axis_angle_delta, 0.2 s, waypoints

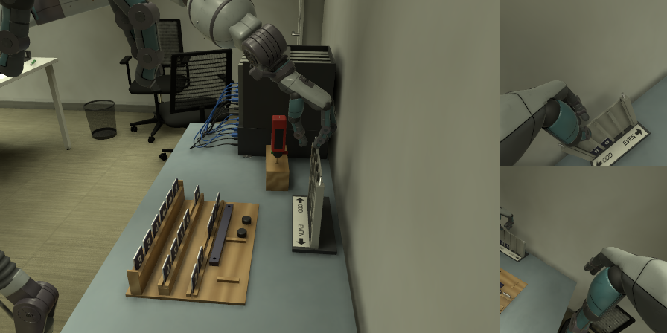R 605 -339 1339, 0 0 -100, 100 0 0, 119, tips 21 -14 152, 30 130 154, 6 130 155. L 883 193 1025, 5 -2 -100, -99 16 -5, 14, tips 21 -41 154, 30 -75 154, 6 -76 155. Base. Camera 808 -720 1433, -7 88 -47, 100 8 0

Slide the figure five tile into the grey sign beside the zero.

right position: 0.1 0.0 0.0; rotation: 0.87 -0.47 -0.18 0.1; thumb: 0.0 0.0 0.0
left position: -1.6 -0.5 0.1; rotation: 0.02 0.02 -1.00 9.6; gripper: 1.4; thumb: 0.0 0.0 0.0; index: 0.0 0.0 0.0; middle: 0.0 0.0 0.0
base: -0.1 0.0 0.0
